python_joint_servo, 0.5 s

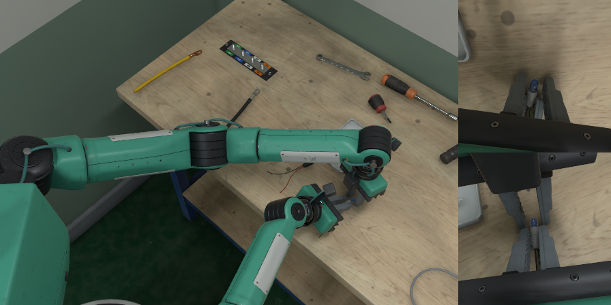R joints 70 -18 -88 46 -154 42 59, 743 308 17, 71 41 -57, 50 -87 0, 11. L joints 66 21 -41 45 -131 104 40, 772 324 17, -9 -4 -99, 49 -87 -1, 21. Torso joints 609. Camera 565 -329 1225, -7 55 -83, 100 0 -8
right.servo_j([1.225, -0.322, -1.544, 0.805, -2.693, 0.741, 1.023])
right.gripper.move(0.011)
left.servo_j([1.159, 0.372, -0.710, 0.791, -2.283, 1.816, 0.701])
left.gripper.move(0.021)
torso.move(0.609)

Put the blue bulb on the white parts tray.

right.gripper.move(0.000)
left.servo_j([1.158, 0.371, -0.711, 0.789, -2.283, 1.814, 0.700])
left.gripper.move(0.017)
